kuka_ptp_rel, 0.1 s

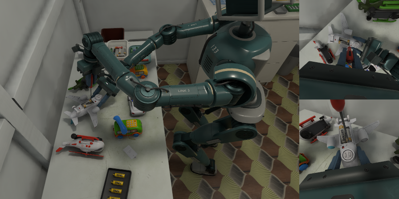R joints 79 -12 -100 42 -89 19 -8, 622 232 795, 47 71 -53, 86 -51 8, 46. L joints 96 27 -80 64 -105 100 4, 618 230 934, 19 16 -97, -48 -85 -23, 17. Torso joints 259. Base. Camera 216 783 1614, 15 -60 -79, -97 -24 0

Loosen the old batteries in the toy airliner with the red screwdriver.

R: GRIP(36.8)
L: PTP_REL {A1 0.23, A2 -0.02, A3 0.25, A4 -0.20, A5 0.26, A6 0.15, A7 -0.22}
L: GRIP(8.3)
